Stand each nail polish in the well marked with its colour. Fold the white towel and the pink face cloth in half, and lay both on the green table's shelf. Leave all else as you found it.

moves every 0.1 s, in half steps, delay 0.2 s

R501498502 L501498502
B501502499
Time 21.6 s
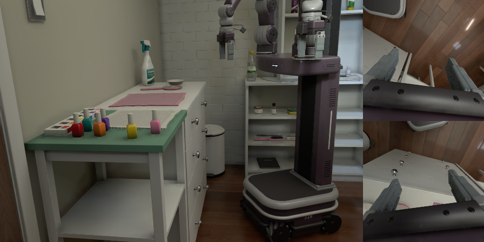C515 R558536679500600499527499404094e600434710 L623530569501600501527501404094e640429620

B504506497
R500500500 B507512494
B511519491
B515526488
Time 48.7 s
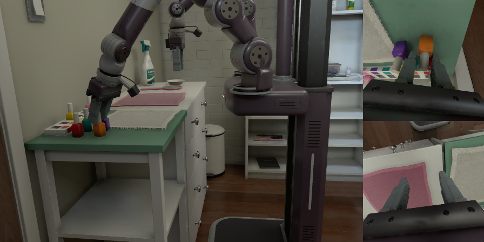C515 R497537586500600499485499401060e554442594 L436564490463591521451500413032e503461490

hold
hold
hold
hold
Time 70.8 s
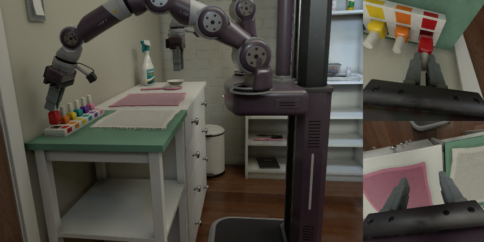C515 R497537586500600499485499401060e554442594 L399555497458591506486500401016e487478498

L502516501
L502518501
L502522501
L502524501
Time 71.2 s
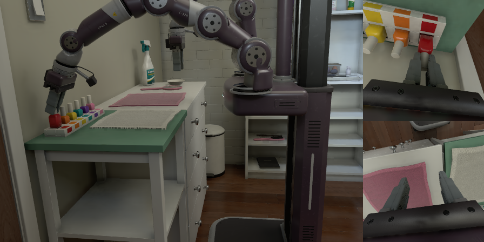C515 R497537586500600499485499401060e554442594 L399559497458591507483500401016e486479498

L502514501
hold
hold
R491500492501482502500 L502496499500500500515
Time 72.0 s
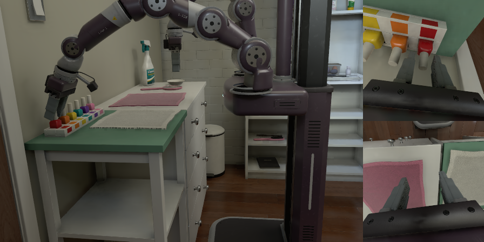C515 R493538583500600501507501400060e550443593 L400560497458591507483500401035e487479498

R469506474503448503500 L547442505495518497500
R467506474503446503500 L553460510491532496500
R466506475503446503500 L556478513486544494505
R465506473503446503500 L561488516483550492500
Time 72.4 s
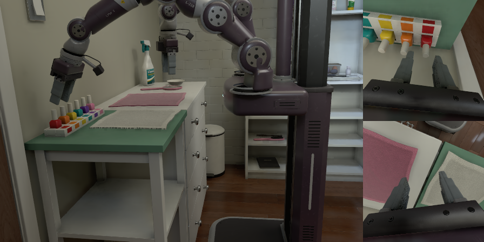C515 R486540577497600502545504411060e544445590 L408548498460591509470496405040e495468498

R467506472503448503500 L563492517484552494503
R467506474503448503500 L565494516484552494500
R467506474503446503500 L565494516485552492500
R467506474503446503500 L565494516485552492500
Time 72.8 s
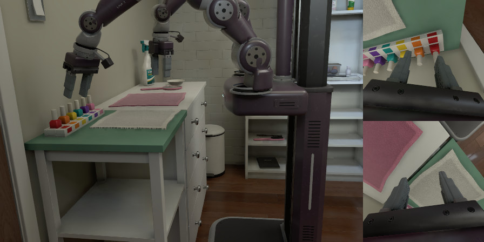C515 R478541571494600503577507436060e538448586 L421546501468594511437488423048e502461499

R467506474503448503500 L565494516483552492505
R470506475503452503500 L565494516484550494500
R475504480501460504500 L567494514484550494503
R488500489501478502500 L567494514483552492500
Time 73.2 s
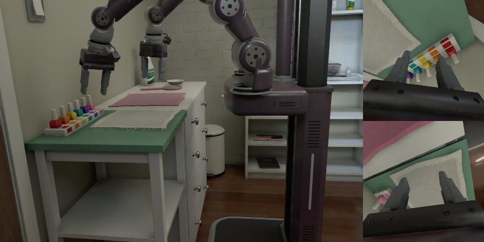C515 R471543566491600503595509470060e532451583 L435545504477597511413484454053e509456501

R497500497501492502500 L567494516483552492500
L565494514485552492500
R502498501 L565494514485550492504
L558494512486546494500
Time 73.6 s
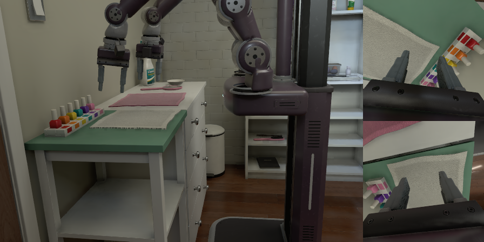C515 R469543564490599502598511481060e531452582 L448544507485599507401485491056e516451503

L549494511488540495500
L529496506493524496500
L511498503
hold
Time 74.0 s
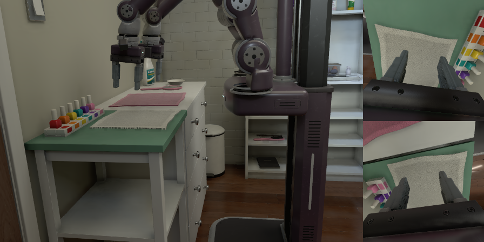C515 R469543564489599502597511480060e531451582 L458543509489599502403489520060e522449505

hold
hold
hold
R504498501
R504496501 L504498501
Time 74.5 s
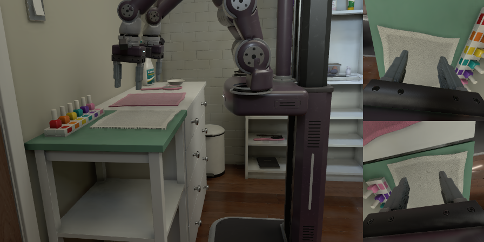C515 R469543564489599502597511480060e531451582 L458543509490599502403490520060e522449505

hold
R502498501
hold
hold
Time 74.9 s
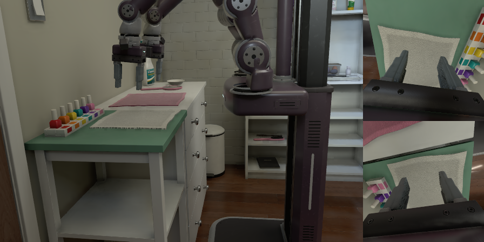C515 R469543564489599502597511480060e531451583 L458543509490599502403490520060e522449505

R498520499499500498500 L499520504499500498500
R494544495498498494500 L498542507499498496500
R487566491498498492500 L494566508498496492500
R484582488497498490500 L493580510497496490500
R484586488497496490500 L493586510499498490500
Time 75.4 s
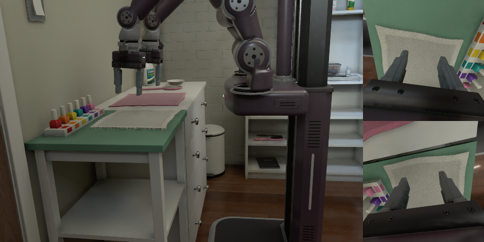C515 R468552563493600501598507481060e525456581 L457552510493600501402493519060e516452506

R487580491498496492500 L495578510500498492500
R494564493498498494500 L500564506499498496500
R499550496e482522495 L501548504e464522506
R500538500e481524493 L503538503
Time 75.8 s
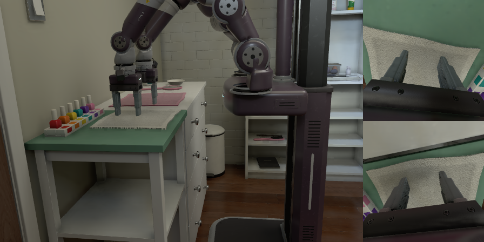C515 R464569561500600500599500483060e514466577 L456569512500600500401500517060e504461508

R501532502e484520496 L502532501500500500500
R502518501e491512496 L501518502
R501516502e493510498
Re495510497
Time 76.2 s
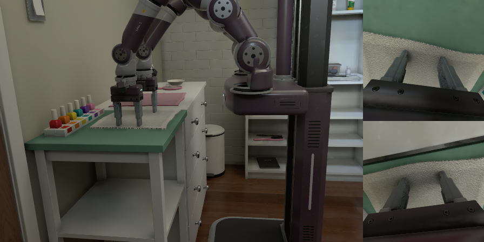C515 R464574560500600500599500483060e511469576 L456575512500600500401500517060e499464508

hold
R502514501500500500495 L500508500500498500496
R502510501
R501506502500500500490 L500506500500500500490
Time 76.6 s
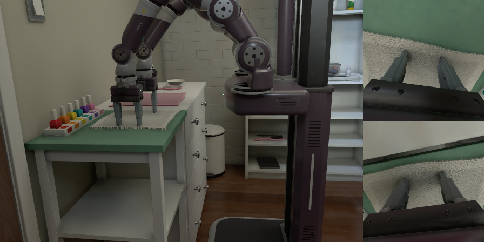C515 R464574560500600500599500483058e511469576 L456575512500600500401500517057e500464508

R501504502500500500490 L500504500500500500490
R501504502500500500490 L500504500501500502490
R501504502500500500490 L500504500501500502490
R502506501502500499490 L501506502500500500490
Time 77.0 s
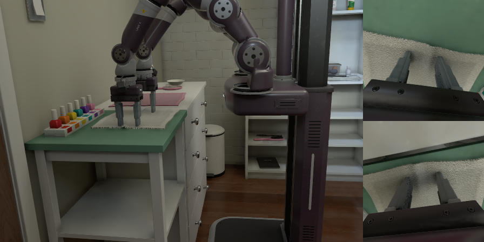C515 R464574560500600499599500484041e511469577 L456575512500600500401500517041e500464508

R502504501502500499490 L501504502500500500490
R502504501500500500490 L500504500500500500490
R502504501500500500490 L502504499500500500490
R502506501500500500490 L502506499500500500490
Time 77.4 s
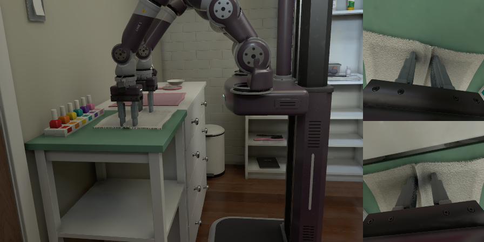C515 R464574560500600500599500484023e511469577 L456575512500600500401500516024e500464508

R502504501500500500490 L502504499500500500490
R502504501500500500493 L502504499500500500492
R502506501500500500493 L502504499500500500493
R502506501500502500495 L502506499
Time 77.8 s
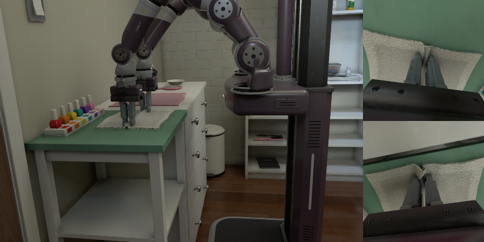C515 R464574560500600500599500484009e511469577 L456575512500600500401500516009e500464508

hold
hold
R496484493501500504500 L495482491501500504500
R489458482502500508500 L490458480503500510500
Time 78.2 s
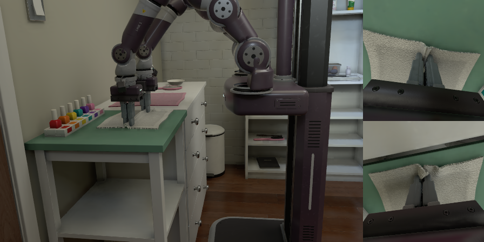C515 R464574560499600500599501483007e511469577 L456575512500600500401500516008e500464508

R483432472504500513500 L483434472503500516500
R484418467503500518500 L482418468501500518500
R482416468503500518500 L482414468503500516500
R480416468503500518500 L480414468503500516500
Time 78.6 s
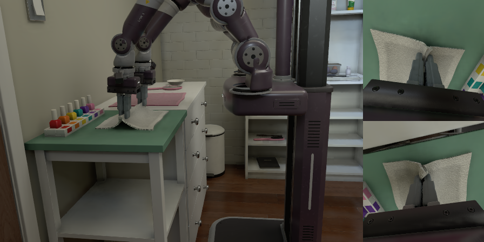C515 R461562555491600502598510483007e518463575 L452563507490599502402490516008e508457504

R482422468503500518500 L482420468503500518500
R491434469503500516500 L492434467503500516500
R518480476500498506500 L518480476500500506500
R544528485499498498500 L542526486498500499500
